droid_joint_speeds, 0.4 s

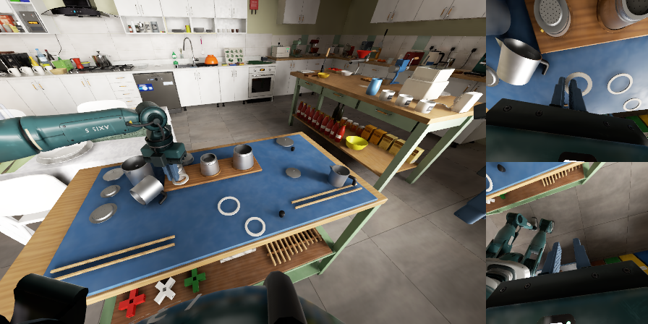R joints 0 135 9 121 -46 74 3, 331 -317 1094, -1 1 -100, 44 -90 -1, 25. L joints 100 61 -103 102 -85 85 46, 454 316 942, -1 -1 -100, 10 -99 0, 10. Torso joints 374. Base. Head 11 39. Camera 114 16 1314, 77 15 -62, 19 -98 0

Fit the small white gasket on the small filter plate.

[0.00, 0.00, 0.00, 0.00, 0.00, 0.00, 0.00, 0.78, -0.05, -0.13, 0.06, -0.80, 0.04, 0.08, -0.62, 1.00, 0.000, 0.000, 0.000, 0.000, 0.00, 0.00]
